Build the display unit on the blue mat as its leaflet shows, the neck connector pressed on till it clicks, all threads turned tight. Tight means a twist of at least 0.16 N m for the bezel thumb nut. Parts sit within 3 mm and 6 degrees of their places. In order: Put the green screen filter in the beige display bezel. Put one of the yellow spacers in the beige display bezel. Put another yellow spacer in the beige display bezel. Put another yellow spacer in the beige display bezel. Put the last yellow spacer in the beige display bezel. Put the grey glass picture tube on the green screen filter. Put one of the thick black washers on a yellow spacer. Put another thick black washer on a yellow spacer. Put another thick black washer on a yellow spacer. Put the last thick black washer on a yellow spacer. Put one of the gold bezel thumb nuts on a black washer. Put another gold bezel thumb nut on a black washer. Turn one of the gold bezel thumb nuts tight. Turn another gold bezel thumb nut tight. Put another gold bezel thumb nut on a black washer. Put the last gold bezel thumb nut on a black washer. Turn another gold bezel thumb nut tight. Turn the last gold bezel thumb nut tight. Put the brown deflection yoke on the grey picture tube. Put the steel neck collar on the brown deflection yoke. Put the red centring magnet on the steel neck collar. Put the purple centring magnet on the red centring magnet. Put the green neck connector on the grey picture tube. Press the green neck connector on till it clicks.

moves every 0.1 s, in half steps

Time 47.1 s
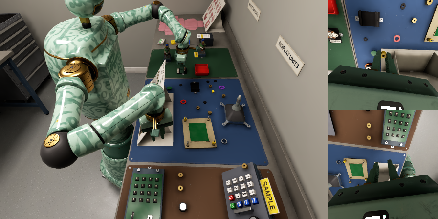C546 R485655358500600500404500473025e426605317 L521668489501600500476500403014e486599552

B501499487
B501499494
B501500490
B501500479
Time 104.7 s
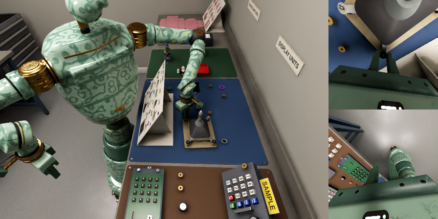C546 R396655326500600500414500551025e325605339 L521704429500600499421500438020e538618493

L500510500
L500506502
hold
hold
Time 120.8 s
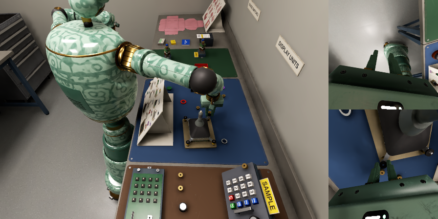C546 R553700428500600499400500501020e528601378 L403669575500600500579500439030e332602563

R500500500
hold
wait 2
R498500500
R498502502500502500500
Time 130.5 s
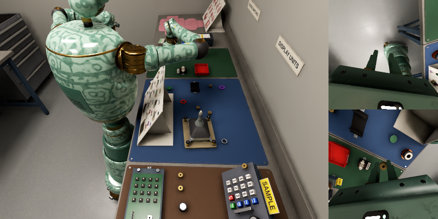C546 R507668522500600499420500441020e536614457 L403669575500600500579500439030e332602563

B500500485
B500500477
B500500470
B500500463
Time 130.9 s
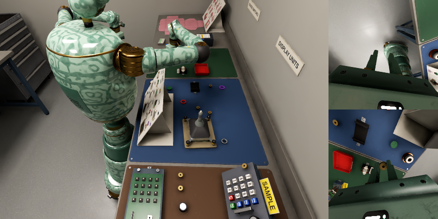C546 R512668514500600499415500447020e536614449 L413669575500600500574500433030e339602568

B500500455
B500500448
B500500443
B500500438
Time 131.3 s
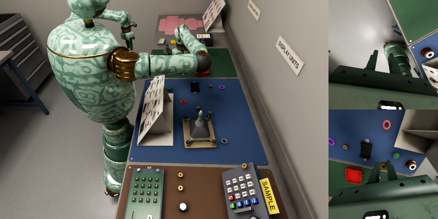C546 R521668497500600499408500462020e535614429 L434669573500600500562500422030e359602577

B501500433
R499498498 B501500428
B500500425
B500500422
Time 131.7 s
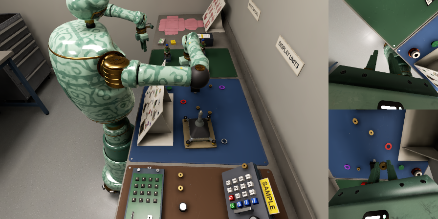C546 R528668474500600499402500480020e528614403 L457669566500600500546500411030e387602585

B500500420
B500500419
B500500419
B500500417
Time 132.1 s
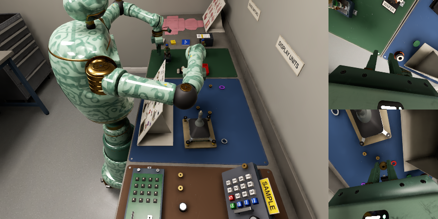C546 R531668444500600500400500505020e512614375 L484669550500600500522500403030e422602587

B500500420
B500500421
B501500424
B501500428
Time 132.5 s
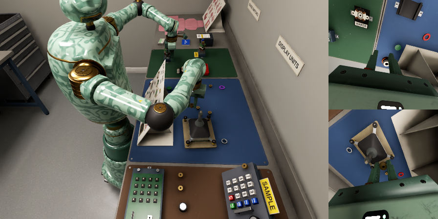C546 R525668411500600500405500532020e491614352 L509669526500600500495500400030e455602579

B500500432
B500500435
B500500440
B500500447
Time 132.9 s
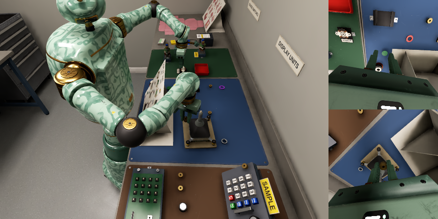C546 R515668390499600500413500550020e470614338 L522669506500600500476500403030e480602568

B500500452
B500500459
B500500466
B500500474
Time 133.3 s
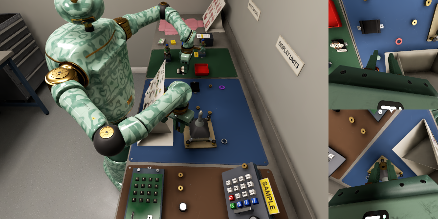C546 R507668378499600500420500559020e455614331 L528669492500600500465500406030e495602558

B500500481
B500500489
hold
hold
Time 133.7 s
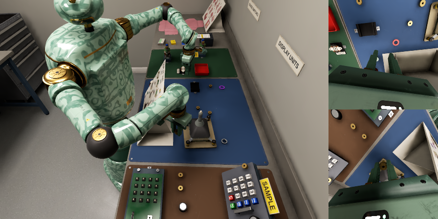C546 R505668375499600500421500562020e450614329 L529669489500600500462500407030e499602554

hold
E509500
E530500
E560500
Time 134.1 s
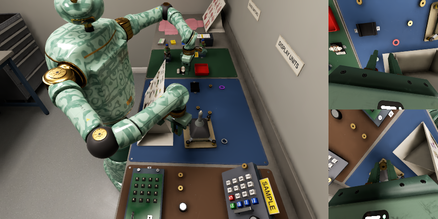C546 R505668375499600500421500562020e450614329 L529669489500600500462500407030e499602554

E591500
E619501
E640501
E652501
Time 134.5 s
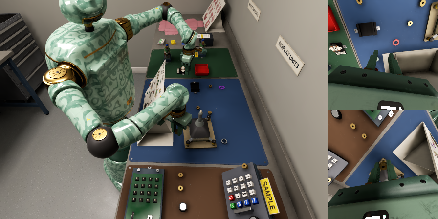C546 R505668375499600500421500562020e450614329 L529669489500600500462500407030e499602554

E655501
E650500
E635500
E612500
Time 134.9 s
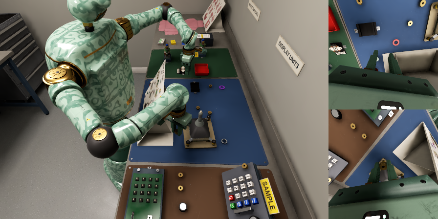C546 R505668375499600500421500562020e450614329 L529669489500600500462500407030e499602554

E581501
E548501
hold
hold
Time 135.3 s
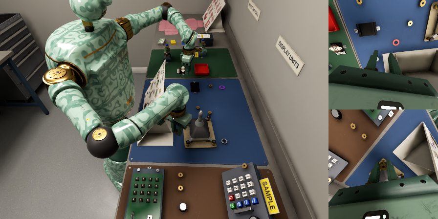C546 R505668375499600500421500562020e450614329 L529669489500600500462500407030e499602554

hold
hold
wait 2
R507510509 L513512507500498500500
R519524518 L531528515500494500500
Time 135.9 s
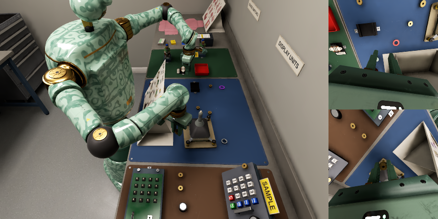C546 R506669376499600500421500562020e451615330 L530670489500600500463500407030e499603554

R530542527 L550544523500488500500
R535554531 L564556528500484500503
R539562536 L570562530500480500500
R539568536 L572564530500478498500
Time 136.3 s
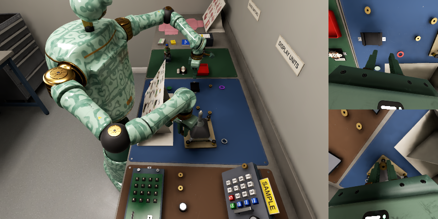C546 R512679381499600500421499562020e458621338 L541680494499600500472500404033e501608551

R532570529 L574564531500478498500
R524566522 L575564533500480498500
R515556513500502498500 L571564532500480498500
R507546507 L568560530500480498500
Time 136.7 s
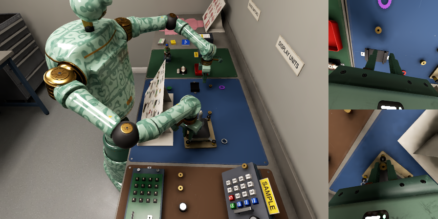C546 R519695387499600500422499562020e462629346 L560696502499600500490500401033e506615544

R502532504 L558550525500484498500
R500518500 L546540520500488498500
R498508500 L531526513
L520514506
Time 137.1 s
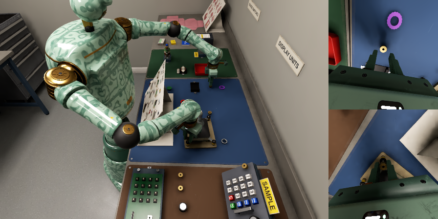C546 R520700387499600500422500562020e462632347 L570705506500600500499500400033e509622535

L508506503
hold
R500498500
hold
hold
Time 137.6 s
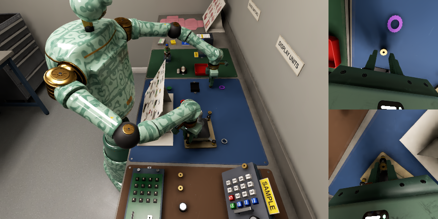C546 R520700387499600500422500562020e462632348 L571706506500600500499500400033e509623534

hold
hold
L500500500
L502500498
L500498498
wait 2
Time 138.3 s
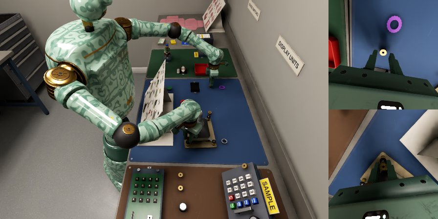C546 R520700387499600500422500562020e462632347 L571706506500600500499500400033e509623533

hold
L500516500
L500530500
L498528498
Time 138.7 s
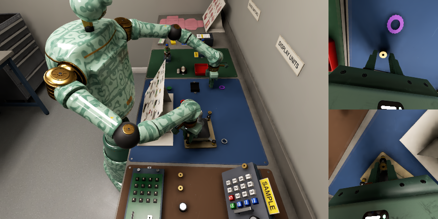C546 R520700387499600500422500562020e462632347 L571711506500600500499500400033e510625531

L500518500
L498510500
hold
L500498500
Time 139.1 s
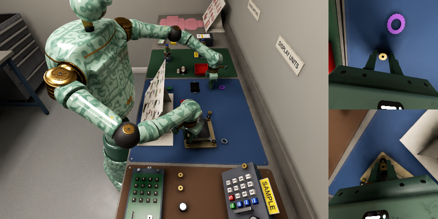C546 R520700387499600500422500562020e462632347 L571713506500600500499500400033e510627530

L500498500500500500481
L500498500
hold
hold
L498498500500500500492
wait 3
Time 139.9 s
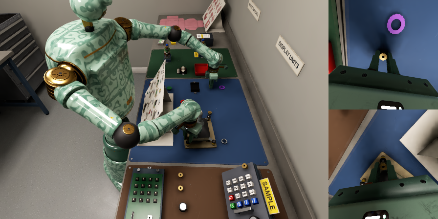C546 R520700387499600500422500562020e462632347 L571712506500600500499500400020e510626530

Re506484499
Re512462497
Re516452499
Re518450504
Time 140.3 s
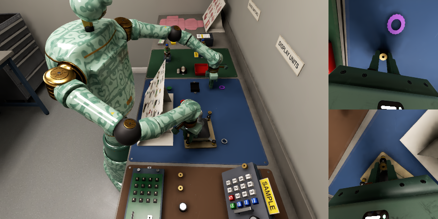C546 R520700387500600500422500562020e464625347 L571712506500600500499500400020e510626530

Re518450506
Re517448510
Re515454511
hold
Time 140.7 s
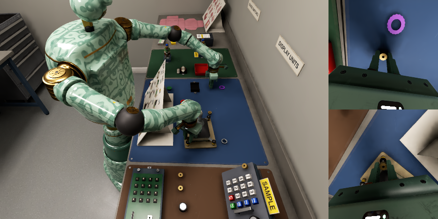C546 R520700388500600500422500562020e467614349 L571712506500600500499500400020e510626530

hold
hold
hold
R498500498
R498504496
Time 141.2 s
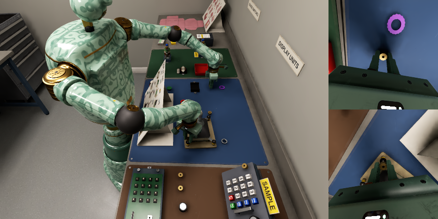C546 R520700387499600500422500562020e468614349 L571712506500600500499500400020e510626530

R498508498
R498508500
R498504500
R500502500
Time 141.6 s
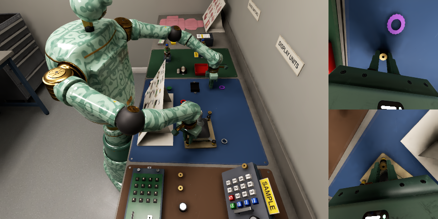C546 R519702387499600500422500562020e467615349 L571712506500600500499500400020e510627530

hold
hold
L499482494
L497466484500498500500
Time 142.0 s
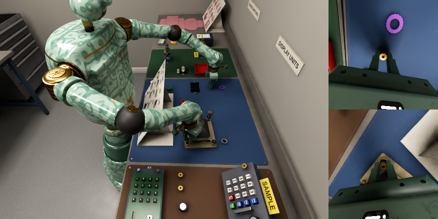C546 R519702387499600500422500562020e468615349 L571711506500600500499500400020e510626531

L492460459500496500500e506470503
L484462432500492500500e511470491
L479468416500490500500e512478481
L480476408500492500500e515486467
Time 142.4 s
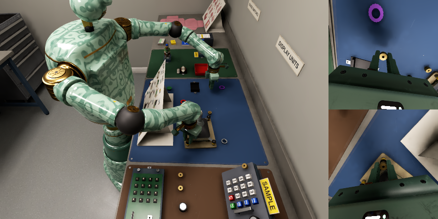C546 R519702387499600500422500562020e468615349 L568703492501600500504500400020e511620530

L478480406500492502500e516488457
L478482404498490502500
L478482406498490500500
L478482404500490500500
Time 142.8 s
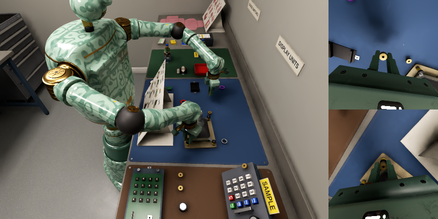C546 R519702387499600500422500562020e468615349 L563698469500600499512499401020e515618520

L480484404500490500500
L480484406500492500500
L478484404498492500500
L478486404498490500500
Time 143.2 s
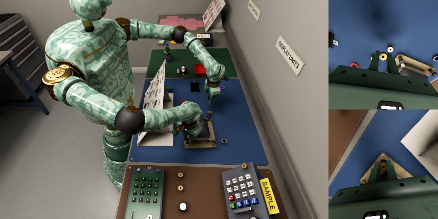C546 R519702387499600500422500562020e468615349 L558695447500600499519499402020e516617505

L480490410500490500500e499494424
L481498416500492500500
L486510432
L490518453500498498500
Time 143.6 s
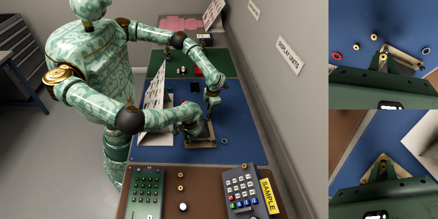C546 R519702387499600500422500562020e468615349 L554695432499600500524500403020e515618489

L494520477
L497518494
L500512500498500500500
hold
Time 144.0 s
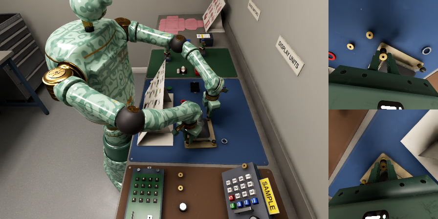C546 R519702387499600500422500562020e468615349 L553699429500600499524499403020e514620485

hold
L500498502
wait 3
L500500500
L502502500
